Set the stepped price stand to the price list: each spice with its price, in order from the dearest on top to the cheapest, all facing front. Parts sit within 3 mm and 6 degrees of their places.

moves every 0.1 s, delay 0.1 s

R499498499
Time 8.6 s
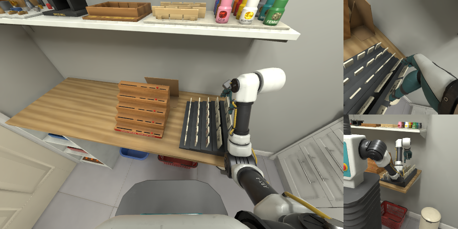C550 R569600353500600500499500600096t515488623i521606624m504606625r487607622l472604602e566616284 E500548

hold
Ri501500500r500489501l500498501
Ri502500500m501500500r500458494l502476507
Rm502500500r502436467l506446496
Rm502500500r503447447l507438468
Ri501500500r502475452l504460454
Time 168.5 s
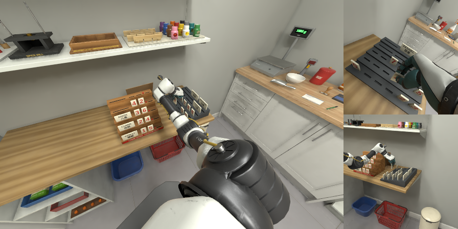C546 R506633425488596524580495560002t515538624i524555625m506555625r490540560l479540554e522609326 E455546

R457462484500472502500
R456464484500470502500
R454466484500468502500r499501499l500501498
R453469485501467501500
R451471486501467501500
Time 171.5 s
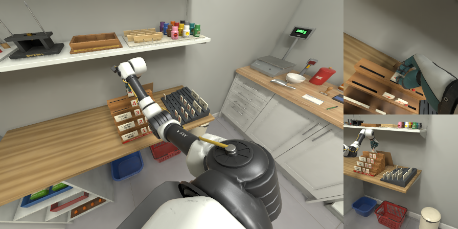C546 R433605408476597495455494589002t515538624i524555625m506555625r490542556l478542551e491593326 E455546

R501502498
R501503499
R501504499
R500505499
R500505498
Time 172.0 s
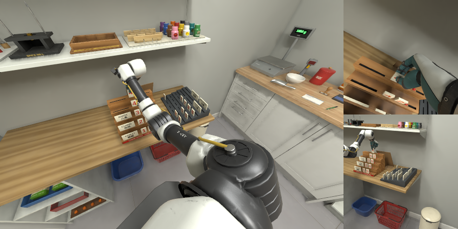C546 R433607408477597495455494589002t515538624i524555625m506555625r490542556l478542551e491595325 E455546

R500504498
R500503498t500509497m500494497r500501499
R500501498
hold
hold
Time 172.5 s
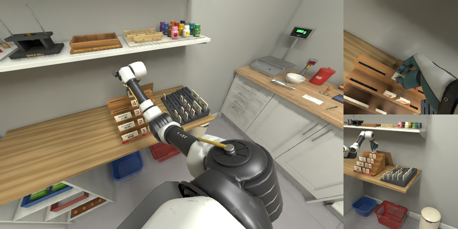C546 R433609408477597495455494589002t515538624i524555625m507554625r490543556l478542551e492596325 E455546

Rt500507498i499497499m499496498
Rt500502500i500499500m500499500
Rt500499500i500501500m500501500
Rt500497500i500503500m500504500
Rt500497500i500504500
Rm500503500
Rm500503500r500499502l500499501
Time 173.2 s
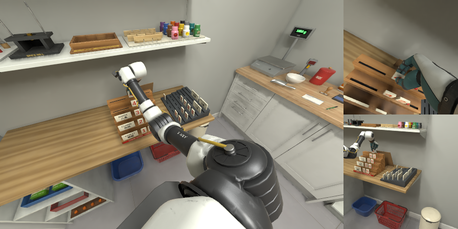C546 R433610408477597495455494589009t515535624i524558625m507558625r490543556l478542551e492596325 E455546

Rt500499500i500501500r500498506l501498505
Rt500499500i500501500r500499504l500499504
Ri500501500r500498504l501498504
R500496497r500499505l501498503
R500493497t500499500
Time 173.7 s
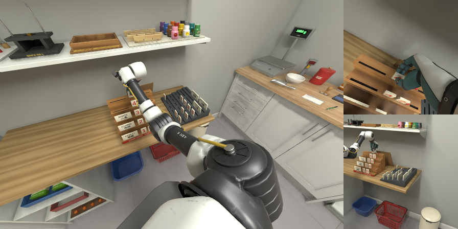C546 R433609408477597495455494589012t515534624i524560625m507560625r490540562l479539556e492596325 E455546

R500488498r500501503l500500502
R501481499r500500502
R504477499501501500500t500497500i500503500m500503500l500500501
R513480500500503499500r500500501l500500501
R524485502500506499500l500500501
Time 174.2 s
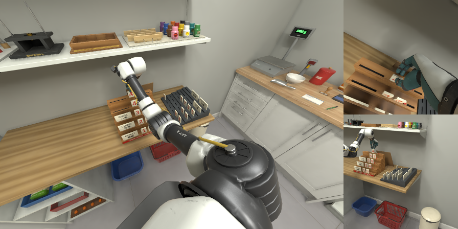C546 R434603408477597496456494589015t515532624i524562625m507562625r490540566l479538558e491594326 E455546

R537493504499511498500
R546501503499515498500
R552509500499518497500
R554514497499521497500
R554518495499523497500
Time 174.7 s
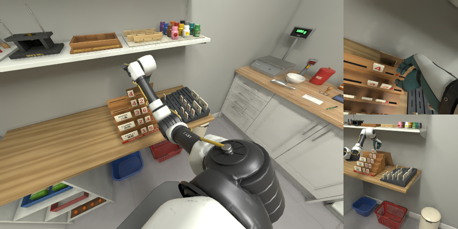C546 R458604410480598500481496598019t515530624i524563625m507563625r490540566l478539559e504602327 E455546

R553520494498525496500
R552522493498526496500
R552523492498528496500
R553523492498529495500
R552521493498529495500
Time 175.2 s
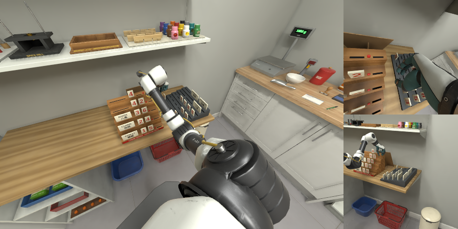C546 R482614408486599504522499597019t515530624i524563625m507563625r490540566l478539559e516610324 E455546

R553520495498528495500
R554520496498528495500
R554519497498527495500
R553519497498526496500
R553519498499524496500
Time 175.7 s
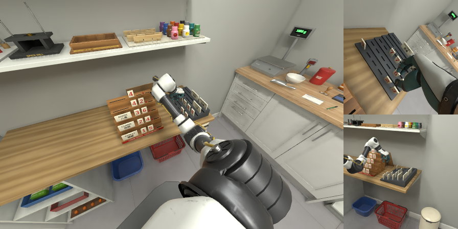C546 R509625406496600505565498576019t515530624i524563625m507563625r490540566l478539559e530613322 E455546

R553519499499523496500
R551519500499521496500
R548518501499519497500
R539517501499514498500
R530514500499509498500
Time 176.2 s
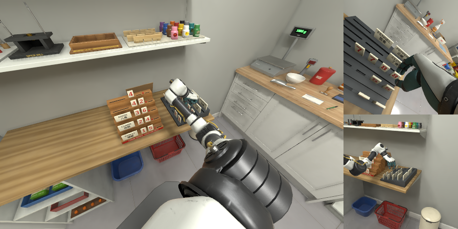C546 R536637407504600503589495546019t515530624i524563625m507563625r490540566l478539559e546611323 E455546

R518511499499505499500
R509508499
R503503499
hold
hold
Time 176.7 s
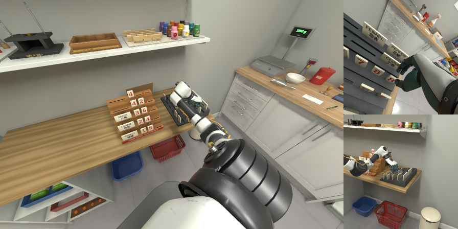C546 R541641407505600502591495542019t515530624i524563625m507563625r490540566l478539559e549610322 E455546

hold
hold
hold
R499498500
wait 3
R499505499
R499513499t500505500i500496500m500495500
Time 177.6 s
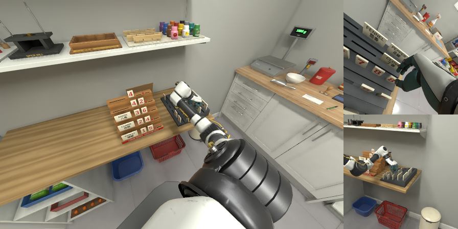C546 R541641407505600502590495542019t515530624i524563625m507563625r490540566l478539559e548610322 E455546

R500519499
R500519499t500505500i500496500m500495500
R500515498t500504500i500495500m500495500
R499509498t500504500m500495500
Rt500504500i500495500m500495500
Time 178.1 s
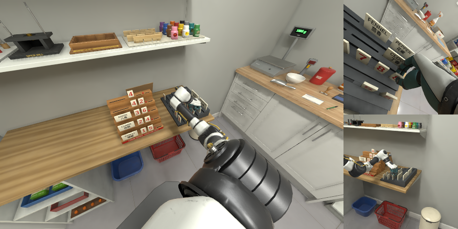C546 R541649407505600502591495542007t515536624i524558625m507557625r490540566l478539559e546612320 E455546

Ri500495500m500495500
R500498499t500501500i500498500m500499500
Rt501506498i499499499m499498498
R500495499t501511496i498498498m499496497r500500497l501501498
R499489499t502513495i498496498m499495497
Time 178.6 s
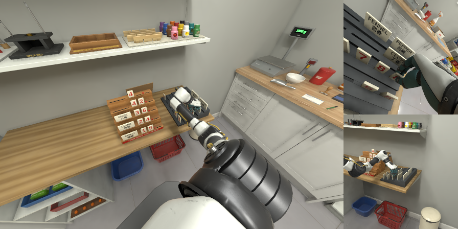C546 R541650407504600502591495542003t515537625i524555626m506555625r490540566l478539559e546613320 E455546

R496478499501499500500i499495498m500494497r500500497l501501497
R491470499501496500500i499494498r500500497
R481466500500491500500t501510497r500500497l500500498
R471465500500486500500r500500497l500500498
R460464501500481500500
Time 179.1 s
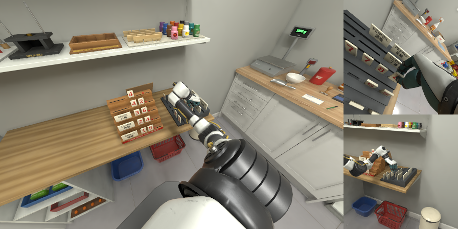C546 R536639407504600503587495549002t515538624i523555625m507554625r490540561l479540555e546611322 E455546

R454464502501478500500i499495498r500500497l500501498
R449466503501476500500
R448468503501476500500
R447469503501475501500r500501498l500501498
R447471503501475501500
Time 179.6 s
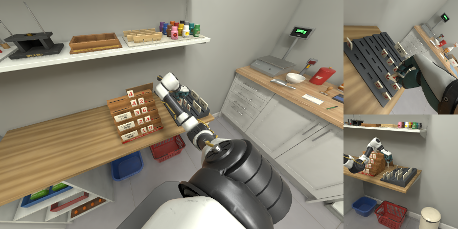C546 R510621409502600506558494581002t515538624i523555625m507554625r490540558l479541553e530611324 E455546

R447472503501474500500
R447473502501474500500t500511496r499501499
R446473502500474500500
R445474501500474500500
R445476501500474500500r500502499
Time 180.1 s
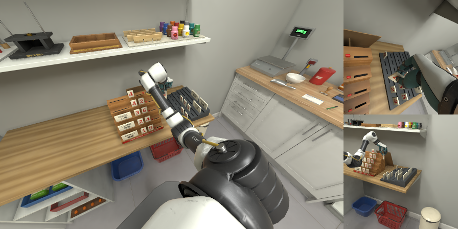C546 R486609411500600506522494597002t515538624i523555625m507554625r490542556l478542551e515608326 E455546

R444477502500473500500
R444478503500473500500
R444480503500473500500
R447485503500475500500
R453491502500478500500
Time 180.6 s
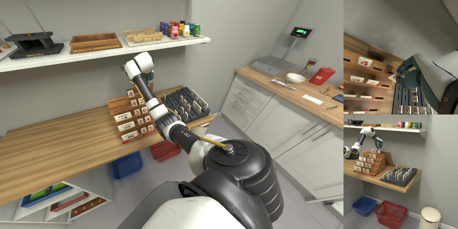C546 R456599413499600505472495596002t515538624i523555625m507554625r490543556l478542551e495594328 E455546

R464502501500484500500
R475510501500489501500
R488514500501494501500
R496511499501497501500
R500506498
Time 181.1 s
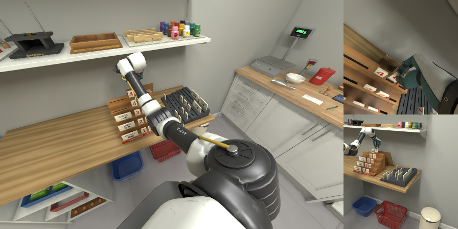C546 R444604414497600505455495589002t515538624i523555625m507554625r490543556l478542551e491591327 E455546

hold
R500498498
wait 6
R501498497500499500500
R501499497501498499500
R501500497501498499500
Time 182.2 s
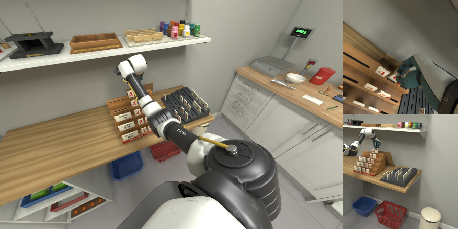C546 R444604414497600505454494589002t515538624i523555625m507554625r490543556l478542551e491591327 E455546

R500501497
R500502497
R500503498
R500504498
R500504499
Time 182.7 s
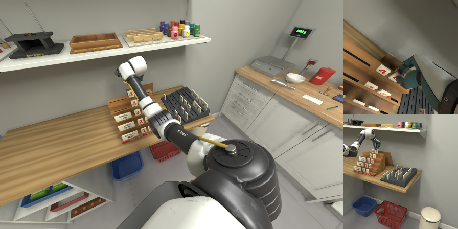C546 R445606414498600506453494588002t515538624i523555625m507554625r490543556l478542551e491593327 E455546

R500504499
R500504498
R500504498
R500503498
hold
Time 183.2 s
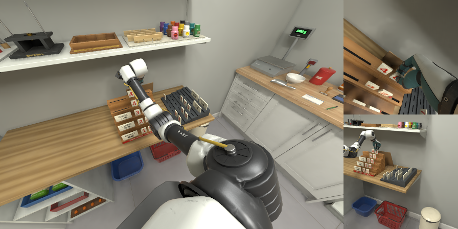C546 R444609414498600506453494588002t515538624i523555625m507554625r490543556l478542551e492594326 E455546

hold
Rt500510497i500496499
Rt500505499i500498500m499497499
Rt500499500i499500500m500501500
Rt500498500i499502500m500503500
Rt500496500i500505500m501504500
hold
Ri500503500m500504500r500499501l500499501
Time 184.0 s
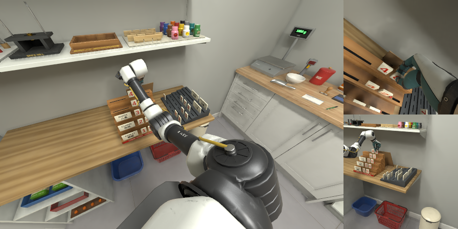C546 R444609414498600505453494588007t514536624i523557625m507557625r490543556l478542551e492594326 E455546

Ri500501500r500499502l500499504
Rm499502500r500498506l500499503
Rr500499504l501499505
R501497497i500501500r500498507l501499504
R501495497r500499505l501499504
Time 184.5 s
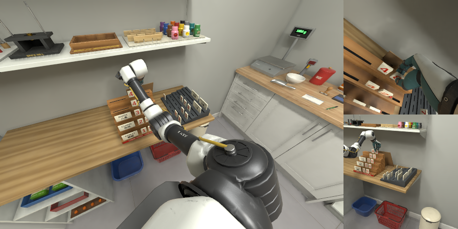C546 R445609414498600506453494588012t514534624i524560625m506561625r490541561l478540556e492595326 E455546

R501491498r500499504
R500485498r500500502
R501477498t501498500i500501500m500501500l500500501
R506477500500502500500t501497500i500502500m500503500
R514481502500505500500
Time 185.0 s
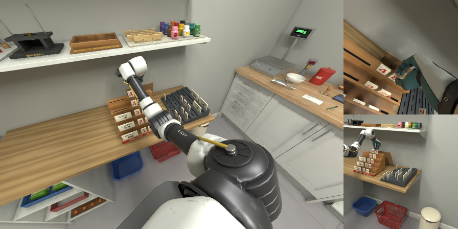C546 R445605413498600505453494588013t515533624i523561625m506561625r490540566l479539559e491593327 E455546

R525492504500510500500t500498500
R535501506501515500500
R544510507501520500500
R550513507501523500500
R553516506501526500500
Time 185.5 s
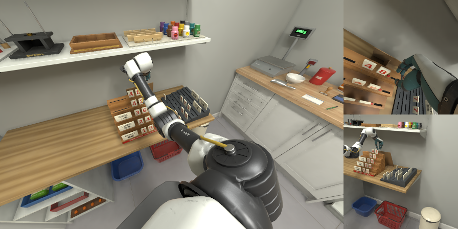C546 R458602417499600507471493595018t515530624i524563625m506564625r490540566l479539560e498595328 E455546

R553518505501528500500
R553520503501530500500
R553520502501531500500
R552521501500531500500
R552523500500532500500
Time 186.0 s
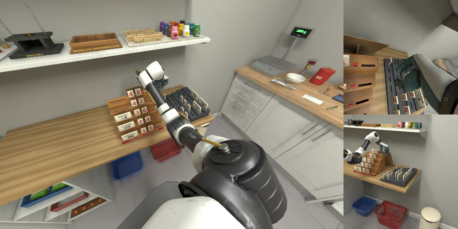C546 R487613420502600508524492597018t515530624i524563625m506564625r490540566l479539560e513605328 E455546

R552524499500532500500
R551525499499531500500
R550524499499529501500
R551524499499528501500
R549523499499526500500
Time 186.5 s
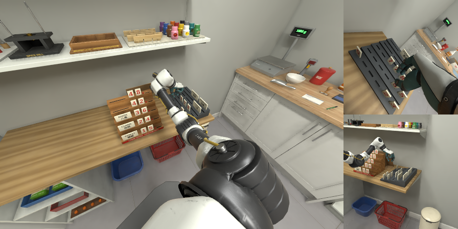C546 R513626420504600505570494571018t515530624i524563625m506564625r490540566l479539560e524606329 E455546

R548523499499524500500
R540521499500519500500
R532518499500514500500
R521514498500509500500
R512510499
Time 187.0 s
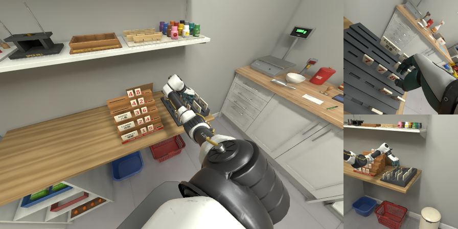C546 R533638420504600502590495544018t515530624i524563625m506564625r490540566l479539560e530604330 E455546

R505506498
hold
hold
hold
hold
R500505499
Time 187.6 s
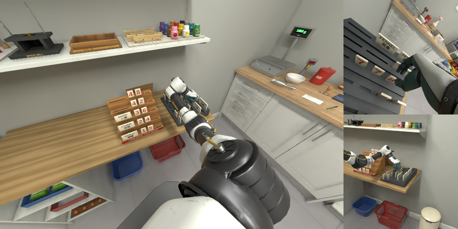C546 R535641420505600502590495542018t515530624i524563625m506564625r490540566l479539560e530604330 E455546

R500512499t500505500i500495500m500495500
R500518499
R500518498t500505500i500495500m500495500
R500514498t500505500i500494500m500495500
R500508498t500504500i500495500m500495500
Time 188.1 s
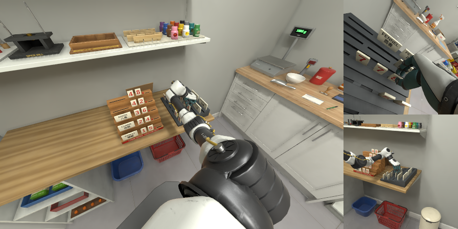C546 R535647421505600502590495542009t515535624i524558626m506559625r490540566l479539560e529605329 E455546

R500503498t500504500i500494500m500495500
Rt499500500i500499500m500497500
Rt500505498i499497499m500499499
R500498499t501510497i499496498m500497498r500500498l500500498
R500494499t501514495i499494497m499496497r500500497l501500497
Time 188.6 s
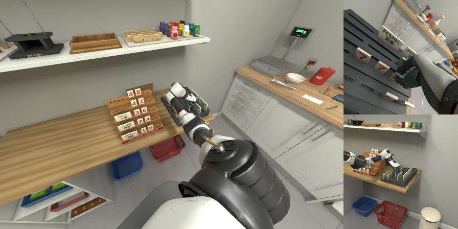C546 R535650421505600502590495542004t515536625i524554626m506555626r490540566l479539560e529606329 E455546

R500489498t501512496
R499480498500498500500t501512496i498493498m499495498r500500497l501501497
R498474496500496500500i498493498r500500497
R493470493500490500500l500500498
R487471489500483500500r500500497l500500498
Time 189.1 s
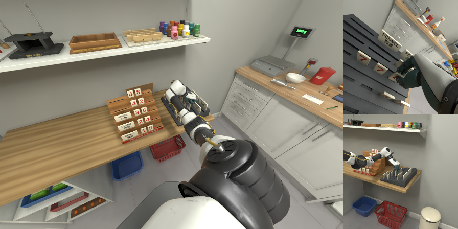C546 R535644420505600502589495545002t515538624i524554626m506555625r490540562l479540555e530606329 E455546

R476474482501476500500
R467477476501472500500m500494497r500501497l500501498
R459483470501469500500
R455489468500468500500
R453499467500467500500r499501498l500501498
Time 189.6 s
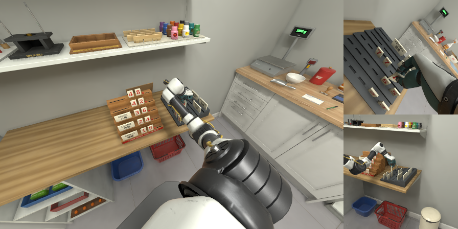C546 R522633412504600506565494576002t515538624i524554626m506555625r491541558l479541553e540612322 E455546

R452505467500466500500
R453512467500467500500
R455514468500467500500r500502499
R457517469499467500500
R459518470499467500500
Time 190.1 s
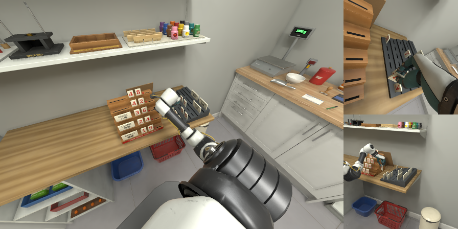C546 R499636396501600507513493599002t515538624i524554626m506555625r490542556l478542551e541622310 E455546

R464518472499469500500
R469518475499472501500
R475516479499477501500
R481515484500483501500
R488511490500490500500
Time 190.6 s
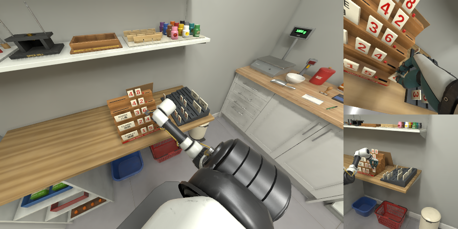C546 R482646383498600505464495593002t515538624i524554626m506555625r490543556l478542551e540628300 E455546

R493509494500495500500
R497505497
hold
hold
hold
